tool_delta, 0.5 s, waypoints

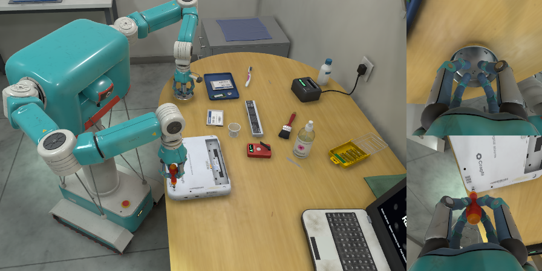R -69 795 658, 1 100 -1, 64 -2 -77, 17, tips 0 -16 121, 14 0 122, 0 14 122, -16 0 122. L -63 898 1207, 0 100 0, 16 0 -99, 22, tips 0 17 123, 18 0 123, 0 -18 123, -18 0 123. Base. Camera 1674, 2 69 72, 100 -3 0

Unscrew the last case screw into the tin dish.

R498501502501496633485t500530476i461507464m505460463r539508465 L500500501500500500499t500499500i500500500m500500500r500500500 B500500500
